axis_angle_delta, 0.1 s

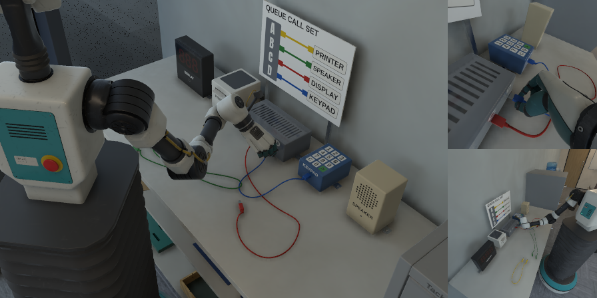R 450 -494 47, 28 -24 -93, -66 -76 0, 4, tips 16 33 125, 16 59 126, 7 45 62, -10 43 56, -22 42 51. Base. Camera -788 -500 1119, 75 10 -65, 13 -99 0

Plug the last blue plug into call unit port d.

position: 0.3 -0.4 0.1; rotation: -0.41 -0.91 0.11 0.1; gripper: 0.0; thumb: 0.1 1.2 -0.3; index: 0.2 -1.2 -0.4; middle: 0.0 0.0 0.0; ring: 0.0 0.0 0.0; little: 0.0 0.0 0.0
base: 0.0 0.0 0.0
